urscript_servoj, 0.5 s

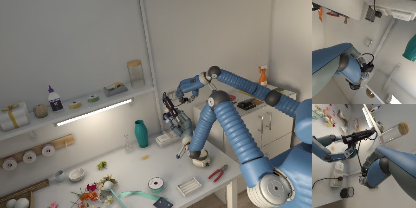R joints 98 3 121 62 60 69 167, 874 127 364, 51 -6 -86, 45 87 21, 28, tips 27 47 198, 37 100 199, 7 103 199, -22 97 194. L joints 130 -10 -9 114 -3 102 -103, 823 306 318, 68 40 62, -56 83 8, 25, tips 27 -50 197, 37 -103 200, 7 -97 200, -22 -90 192. Torso joints 59. Camera -441 898 1082, 84 -34 -43, -44 -89 -15
servoj([1.7081, 0.0481, 2.1116, 1.0804, 1.0473, 1.1985, 2.9197]) # right
rq_move(208) # right
set_thumb([0.027, 0.047, 0.198]) # right
set_index([0.037, 0.100, 0.199]) # right
set_middle([0.007, 0.103, 0.199]) # right
set_ring([-0.022, 0.097, 0.194]) # right
servoj([2.2712, -0.1745, -0.1608, 1.9881, -0.0465, 1.7731, -1.8036]) # left
rq_move(214) # left
set_thumb([0.027, -0.050, 0.197]) # left
set_index([0.037, -0.103, 0.200]) # left
set_middle([0.007, -0.097, 0.200]) # left
set_ring([-0.022, -0.090, 0.192]) # left
set_torso([0.059])

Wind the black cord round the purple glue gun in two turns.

servoj([1.7060, 0.0520, 2.1116, 1.0856, 1.0477, 1.1986, 2.9196]) # right
rq_move(233) # right
set_thumb([0.030, 0.084, 0.186]) # right
set_index([0.037, 0.079, 0.193]) # right
set_middle([0.007, 0.091, 0.195]) # right
servoj([2.2736, -0.1761, -0.1581, 1.9890, -0.0437, 1.7698, -1.8032]) # left
rq_move(238) # left
set_thumb([0.030, -0.083, 0.185]) # left
set_index([0.037, -0.081, 0.192]) # left
set_middle([0.008, -0.084, 0.194]) # left
set_ring([-0.022, -0.088, 0.192]) # left
